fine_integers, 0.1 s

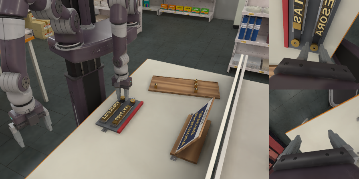R 293 -521 173, -1 1 -100, 0 100 1, 94. L 225 -31 37, -1 1 -100, -93 -36 1, 35. Base. Camera 945 -686 751, -57 59 -57, 73 69 -2
29339,-52114,17318,8,-31359,-114,9400,22495,-3072,3696,-25863,17816,163,3477,0,0,0

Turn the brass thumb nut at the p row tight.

29349,-52109,17318,7,-31358,-106,9400,22503,-3092,3666,-25892,17782,170,3477,-1,3,-2
